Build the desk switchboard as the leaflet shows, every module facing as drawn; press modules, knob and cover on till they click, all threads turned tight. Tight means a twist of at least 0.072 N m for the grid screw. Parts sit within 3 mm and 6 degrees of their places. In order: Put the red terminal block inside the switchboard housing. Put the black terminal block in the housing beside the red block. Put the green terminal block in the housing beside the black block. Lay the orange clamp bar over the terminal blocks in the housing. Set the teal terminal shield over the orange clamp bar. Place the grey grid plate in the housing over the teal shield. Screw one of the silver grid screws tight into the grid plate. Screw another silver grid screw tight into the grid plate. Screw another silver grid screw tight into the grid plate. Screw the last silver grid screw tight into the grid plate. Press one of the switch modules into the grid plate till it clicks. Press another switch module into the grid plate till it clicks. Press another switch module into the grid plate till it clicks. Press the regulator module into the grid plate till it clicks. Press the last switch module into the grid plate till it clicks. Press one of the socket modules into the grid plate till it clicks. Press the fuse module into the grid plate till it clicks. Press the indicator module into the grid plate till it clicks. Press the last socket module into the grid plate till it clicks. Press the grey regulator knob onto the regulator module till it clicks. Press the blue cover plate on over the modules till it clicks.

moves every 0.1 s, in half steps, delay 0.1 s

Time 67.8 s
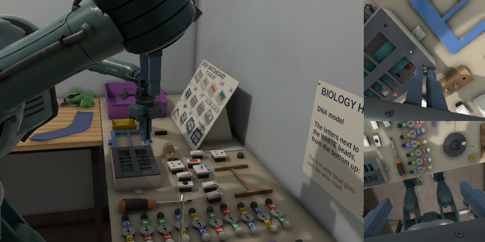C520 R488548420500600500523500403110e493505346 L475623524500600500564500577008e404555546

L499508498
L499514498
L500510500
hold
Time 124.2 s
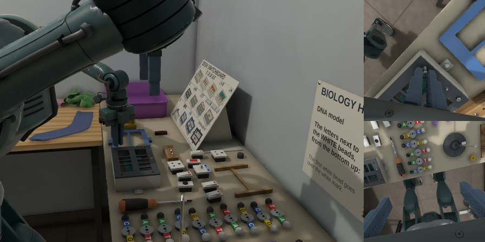C520 R488548419500600500523500403110e493505346 L452626519499600500570501571008e388546546

L500490500
hold
L500498500
hold
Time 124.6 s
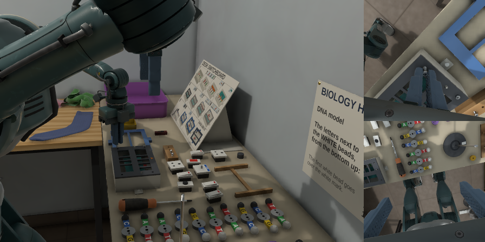C520 R488548420500600500523500403110e493505346 L452624519499600500570501571008e387546546

hold
L503502497
L505502494502498499500
L503502497
hold
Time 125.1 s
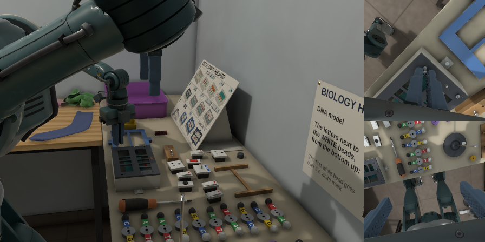C520 R488548420500600500523500403110e493505346 L453624518499600501570500572008e388546546

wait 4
L498502501
hold
L500500500
hold
hold
L500500500498500499500
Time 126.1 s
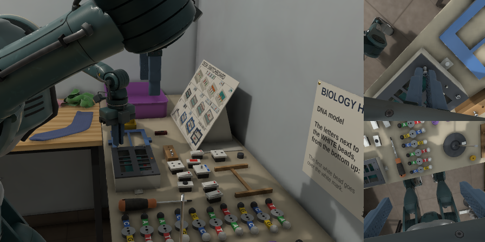C520 R488548420500600500523500403110e493505346 L453625518499600501570500572008e388547546

L500502500
L500508500
L501512498
L500512500
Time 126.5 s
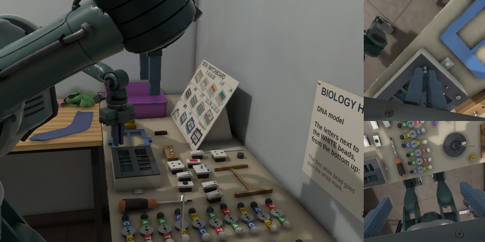C520 R488548420500600500523500403110e493505346 L453625518500600500570500572008e388546546

L500510500
L500506500
hold
hold
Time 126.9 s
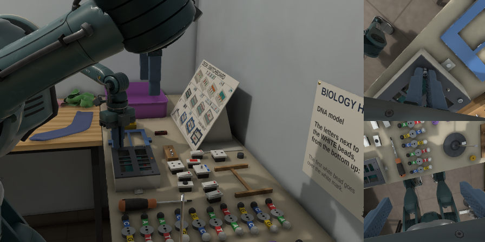C520 R488548420500600500523500403110e493505346 L453627518500600500570500572008e388547546

L500502500
L500506500
L500508500
L502506499
hold
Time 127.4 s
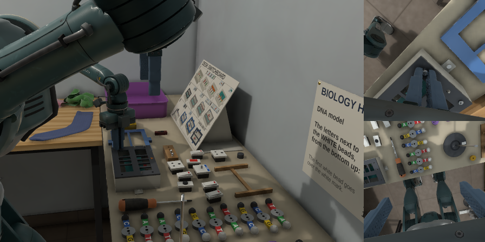C520 R488548420500600500523500403110e493505346 L453629518500600500570501572008e388547546

L502504499
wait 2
L499504498499550498500
L497504497499600498500
L496504499500616500500
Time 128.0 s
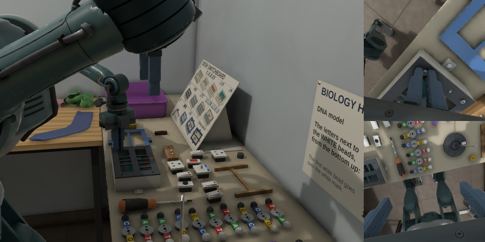C520 R488548420500600500523500403110e493505346 L452629518500600500580500560008e388547546

L496504501500616500500
L496504501499618498500
L497504503499618498500
L499504502500618500500
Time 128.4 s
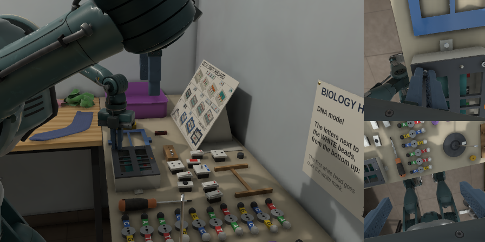C520 R488548420500600500523500403110e493505346 L452629518499600500597501477008e388547546

L499504504500618500500
L501504504499618498500
L501504504499618498500
L501504504499618498500
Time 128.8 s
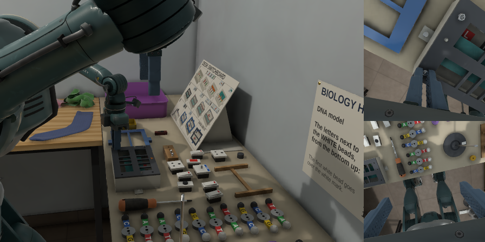C520 R488548420500600500523500403110e493505346 L451629518499600500543501410008e387547546

L503504503499618498500
L502502501498618499500
L504502501498618499500
L504502501499618498500
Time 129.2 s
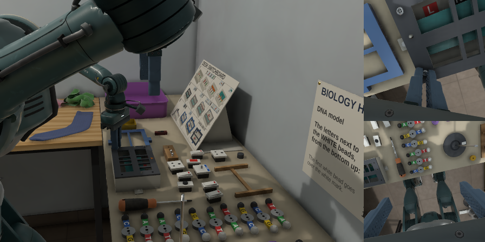C520 R488548420500600500523500403110e493505346 L451629519499600501457500410008e387547546

L504502499499618498500
L504502499499618498500
L503502497500618500500
L503502497500618500500
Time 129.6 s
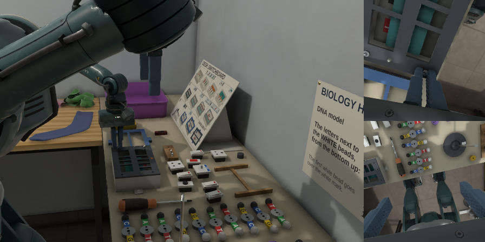C520 R488548420500600500523500403110e493505346 L451629520500600501403500476008e387547546

L503502495498618501500e505496503
L503502495498618501500
L501502496498618501500
L501502496498618501500
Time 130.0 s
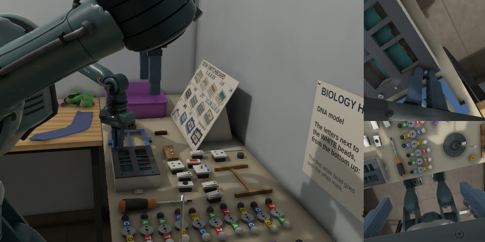C520 R488548420500600500523500403110e493504346 L452629520500600501420499560008e388547546

L498502494500616500500
L498502494500616500500
L497502497498608501500
L498502499498568501500
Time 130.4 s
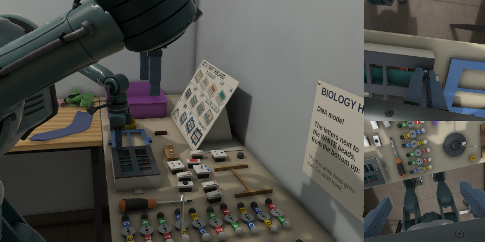C520 R488548420500600500523500403110e493504346 L453629519500600501497499600008e388547546

L498502499500524500500
hold
hold
L498502501501500502510
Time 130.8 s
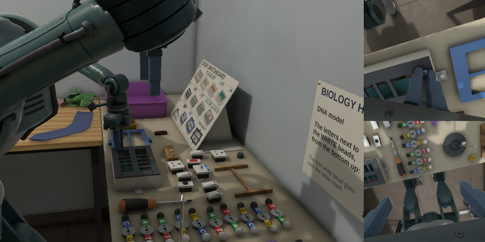C520 R488548420500600500523500403110e493504346 L453629519500600500527500596008e388547546

L498502501501500502507
L498502501500498500500
L500500500
L498498501500472500500
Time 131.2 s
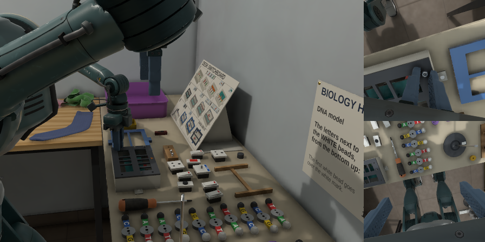C520 R488548420500600500523500403110e493504346 L453629519500600500527500596015e388547546

L499500502500426500500
L499500502500394500500
L499500502501384502500
L498500501501382502500
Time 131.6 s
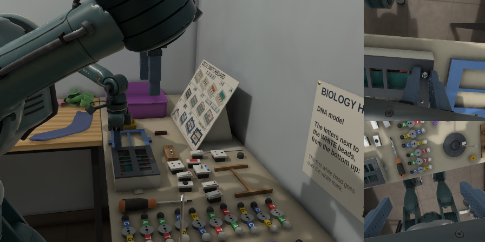C520 R488548420500600500523500403110e493504346 L452629519500600500479500598015e388547546

L498500499500382500500
L499498498500382500500
L500500500500382500500
L500500500500384500500
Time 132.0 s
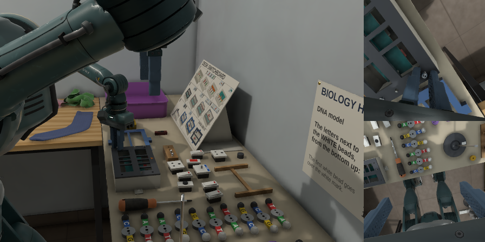C520 R488548420500600500523500403110e493504346 L452629519500600501410499544015e388547546

L500500500500384500500
L500500500500382500500
L500500500500382500500
L500500500500382500500
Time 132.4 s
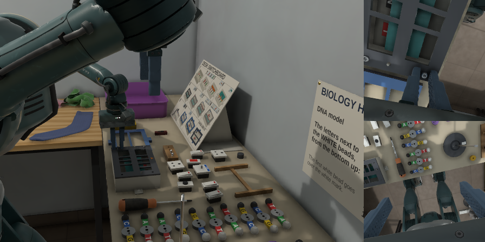C520 R488548420500600500523500403110e493504346 L452629519499600501409500458015e388547546

L500500500498382501500
L500500500498382501500
L500500500501382502500
L500500500501384502500
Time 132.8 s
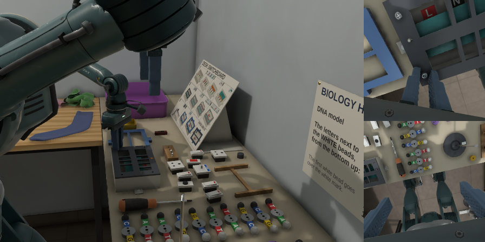C520 R488548420500600500523500403110e493504346 L452629519499600500477500403015e387547546

L500500500501384502500
L500500500500382500500
L499500498500382500500
L499500498501382502500
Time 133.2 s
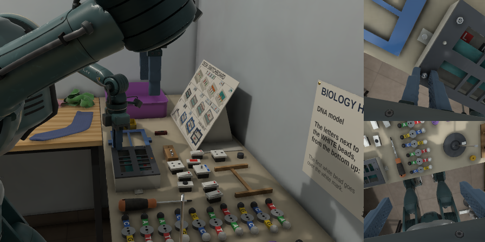C520 R488548420500600500523500403110e493504346 L452629519499600500561500421015e387548546

L500500500501382502500
L500500500500384500500
L500500500500384500500
L500500500501382502500
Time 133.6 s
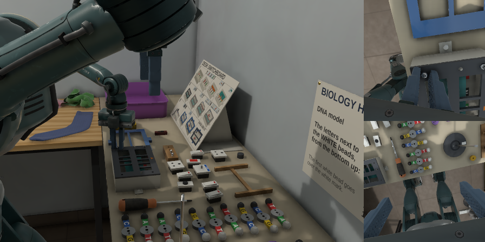C520 R488548420500600500523500403110e493504346 L452629519500600500600500498015e387548546

L500500500501382502500
L500500500500410500500
L500500500500456500500
hold
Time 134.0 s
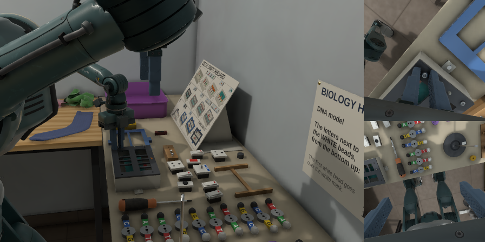C520 R488548420500600500523500403110e493504346 L452629519500600500570500572015e387548546

hold
L500500500500502500485
hold
hold
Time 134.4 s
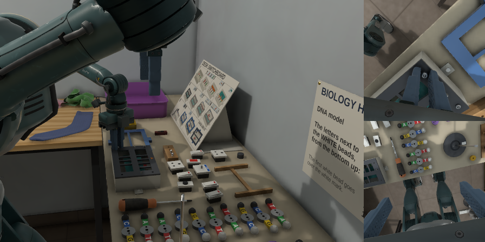C520 R488548420500600500523500403110e493504346 L452629519500600500566500575010e387548546

hold
L500500500500508500500
L500500500500550500500
L500500500500594500500
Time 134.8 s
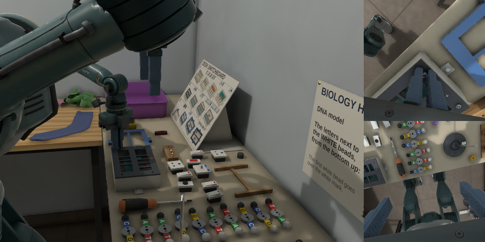C520 R488548420500600500523500403110e493504346 L452629519500600500568500573008e387548546

L500500500499612498500
L500500500499616498500
L500500500500618500500
L500500500500618500500
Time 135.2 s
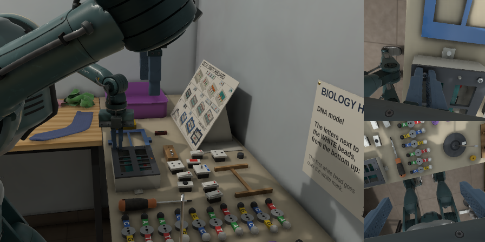C520 R488548420500600500523500403110e493504346 L452629519500600500600500503008e387548546

L500500500499616498500
L500500500499616498500
L500500500499618498500
L500500500499618498500
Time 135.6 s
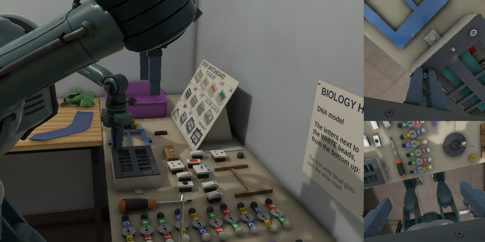C520 R488548420500600500523500403110e493504346 L452629519499600500565500424008e387548546

L500500500499618498500
L500500500500618500500
L500500500500616500500
L500500500499616498500
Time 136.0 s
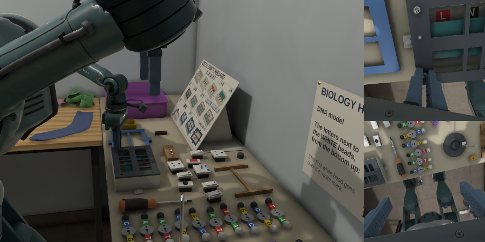C520 R488548420500600500523500403110e493504346 L452629519499600500481500402008e387548546

L500500500499618498500
L500500500499618498500
L500500500500618500500
L500500500500618500500
